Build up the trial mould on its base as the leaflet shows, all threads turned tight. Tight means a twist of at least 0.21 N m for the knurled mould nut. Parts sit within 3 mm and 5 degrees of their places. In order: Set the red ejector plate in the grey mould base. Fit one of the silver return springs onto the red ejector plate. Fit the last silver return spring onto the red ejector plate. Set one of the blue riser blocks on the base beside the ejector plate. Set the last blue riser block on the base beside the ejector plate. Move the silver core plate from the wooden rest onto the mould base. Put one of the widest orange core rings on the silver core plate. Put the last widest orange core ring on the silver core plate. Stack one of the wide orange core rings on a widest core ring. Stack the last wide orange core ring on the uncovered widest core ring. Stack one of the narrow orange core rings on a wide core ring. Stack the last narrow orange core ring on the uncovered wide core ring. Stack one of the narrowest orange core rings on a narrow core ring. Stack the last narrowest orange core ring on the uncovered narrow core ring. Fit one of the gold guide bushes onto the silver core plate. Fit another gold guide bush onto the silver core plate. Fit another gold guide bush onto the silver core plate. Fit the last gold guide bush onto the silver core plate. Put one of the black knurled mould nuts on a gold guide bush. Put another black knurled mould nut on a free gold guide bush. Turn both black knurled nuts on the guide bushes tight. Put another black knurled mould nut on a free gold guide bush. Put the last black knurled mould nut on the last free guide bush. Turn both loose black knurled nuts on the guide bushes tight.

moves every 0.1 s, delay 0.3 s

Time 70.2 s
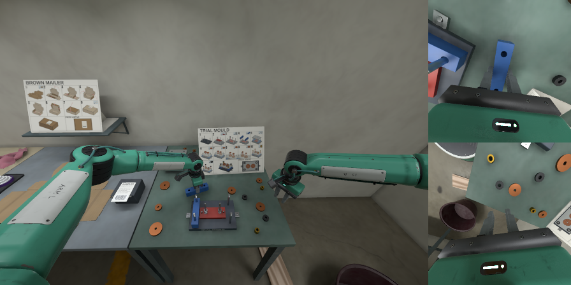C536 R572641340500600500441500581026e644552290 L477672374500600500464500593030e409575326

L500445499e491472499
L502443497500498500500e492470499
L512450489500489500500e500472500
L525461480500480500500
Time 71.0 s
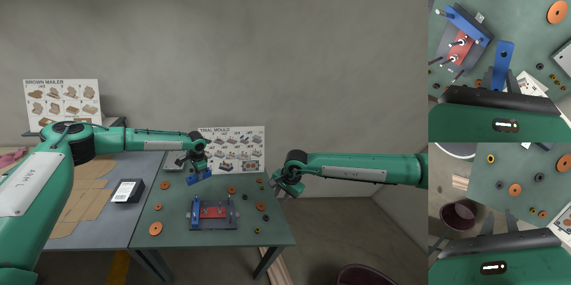C536 R572640340500600500441500581026e644552290 L487638367500600500440500580030e408554326

L544498462500463499500e534497507
L543499464500464499500e535501506
L537499469500469499500e531500504
L528501475500475500500
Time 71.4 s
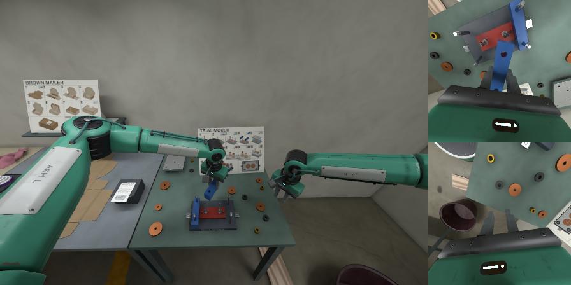C536 R572641340500600500441500581026e644552290 L506639350500600500407500536030e421552329

L516506485500485500500
L506509493500494499500
L500506498500498499500
hold
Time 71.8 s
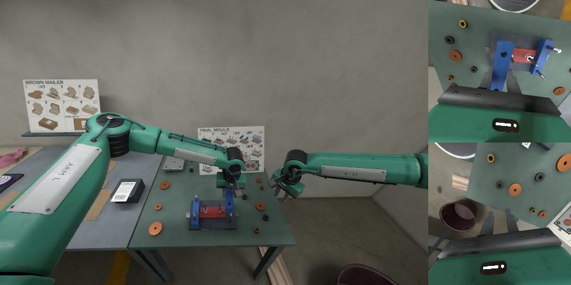C536 R572640340500600500441500581026e643552290 L519640340499600500400499500030e432552331

L499499499
hold
hold
hold
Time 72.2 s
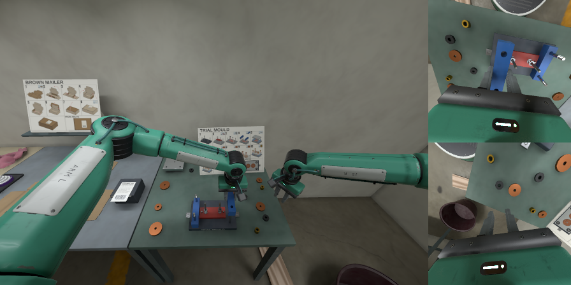C536 R572640340500600500441500581026e644552290 L520642340500600500400500498030e432554331

L498500498499500500500
L499503497
L499504498
L499504499
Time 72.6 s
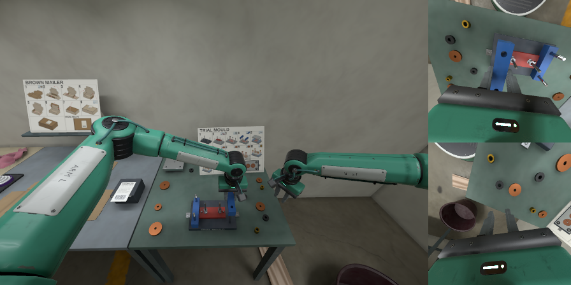C536 R572640340500600500441500581026e644552290 L519642340500600499400500499030e432554331

L499504499
L499505498
L499506499
L499506499
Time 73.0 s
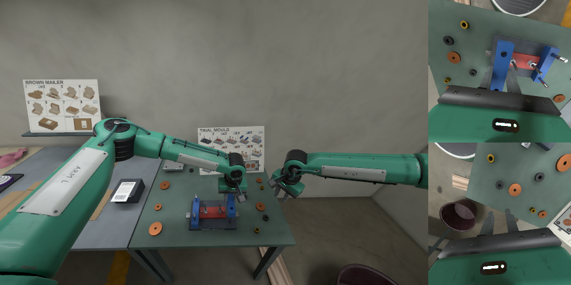C536 R572640340500600500441500581026e644552290 L520645339500600499400500499030e433556331

L499505499
L499504499
L499504499
L499503498
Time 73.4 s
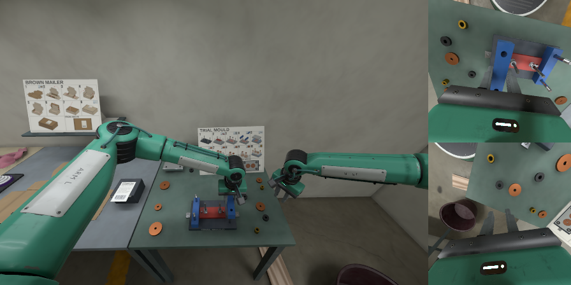C536 R572640340500600500441500581026e644552290 L520648339500600499400500499030e433558331

L499503498
hold
hold
L499497499
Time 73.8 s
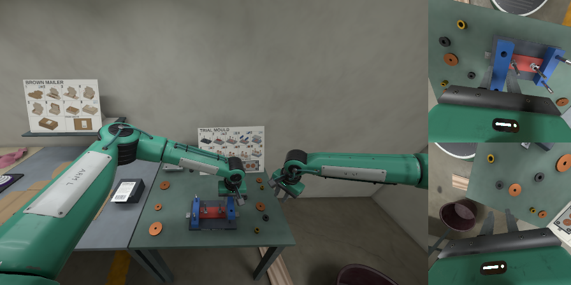C536 R572640340500600500441500581026e644552290 L520650339500600499400500498030e433559331

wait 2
L499505499
L499512499e504507500
L499519499e507513500
L499523499e507515500
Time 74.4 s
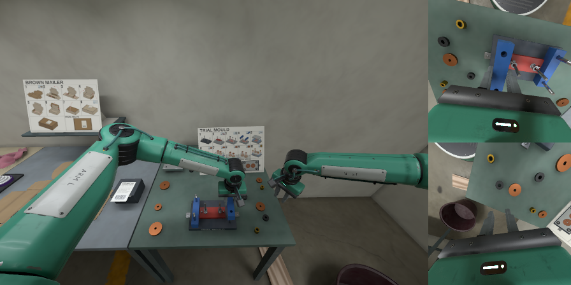C536 R572640340500600500441500581026e644552290 L520650339500600499400500499030e434560331

L499525498e505518499
L499522498e506517499
L499515498e504511499
L499510498500500500510e502509499
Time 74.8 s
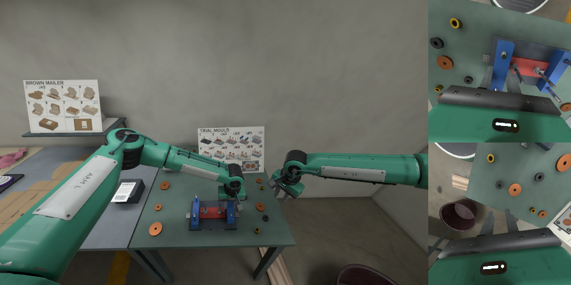C536 R572640340500600500441500581026e644552290 L520660340500600499400500498030e436566331

L499503499499500500508e503503500
Le501501500
hold
L499498499
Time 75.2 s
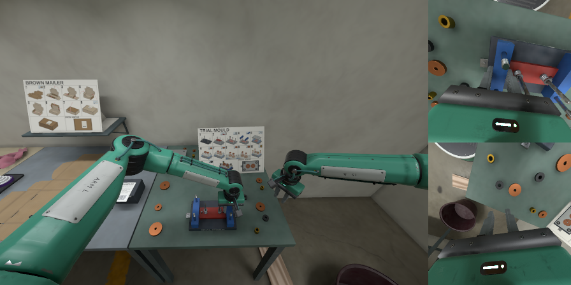C536 R572641340500600500441500581026e643553290 L520668339500600499400500498039e437570331

L499493499
L499483499
L499468499
L499455499
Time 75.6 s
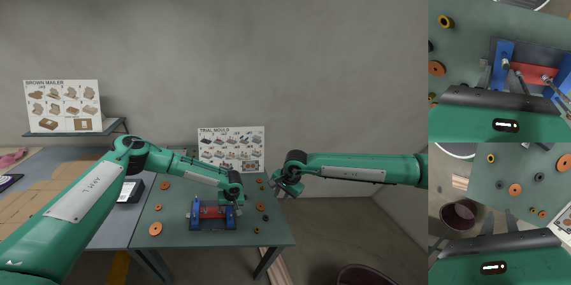C536 R572641340500600500441500581026e644552290 L520667339500600498400500498038e437569331

Re499500502 L498446501e491467500
L494445505e490466499
L480464519
L466488532500500500500
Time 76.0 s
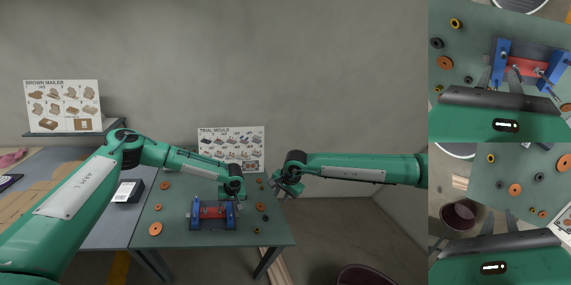C536 R572641340500600500441500581026e644552290 L519652339500600498400500498038e433558331

L458504540
L456512542
L457515541e477512496
L458515541e481510496
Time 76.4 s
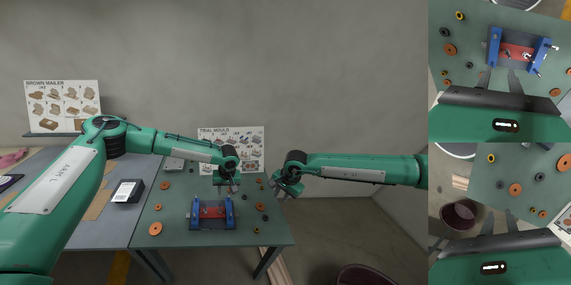C536 R572641340500600500441500581026e643553291 L510640350500600499400500499038e422554330

L458514541e486512497
L458516539e490515498
L466524532e496521499
L476530523e502524500
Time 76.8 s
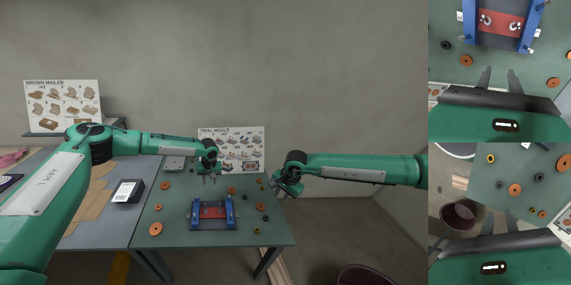C536 R572641340500600500441500581026e644553290 L492647368500600498400500499038e413559328

L488528511e505520500
L496519502e505513500
L499508498
L499502498
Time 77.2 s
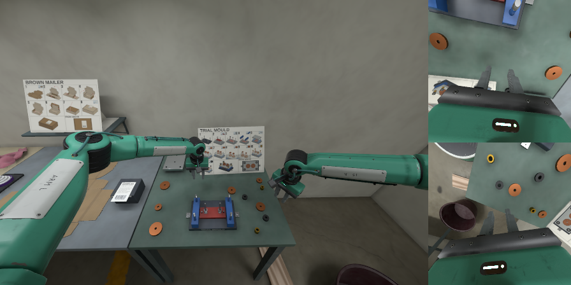C536 R572641340500600500441500581026e644553290 L479658381500600498400500498038e412567327

L499499499
hold
B501500501
B505499504
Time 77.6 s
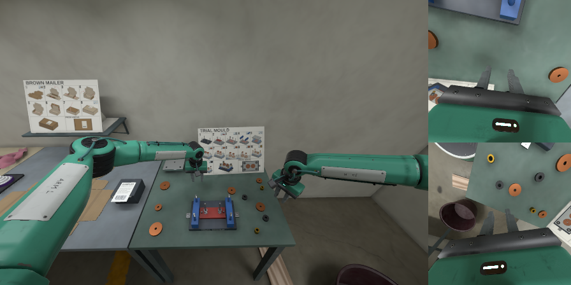C536 R572641340500600500441500581026e644553290 L479661381500600499400500498038e412568327

B514499510
B525498518
B534497525
B541497530
